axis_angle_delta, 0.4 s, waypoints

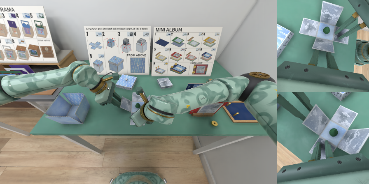R 404 8 856, 36 36 -86, 70 -72 0, 14. L 458 93 878, 0 -50 -86, -100 1 0, 24. Base. Head 0 49. Camera 190 0 1264, 66 0 -75, 0 -100 0

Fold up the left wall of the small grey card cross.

right position: 0.0 0.0 -0.6; rotation: -0.53 0.84 0.10 0.6
left position: 0.0 -4.6 1.8; rotation: 1.00 -0.03 -0.05 0.8
base: 0.0 0.0 0.0
head: -0.1 0.0
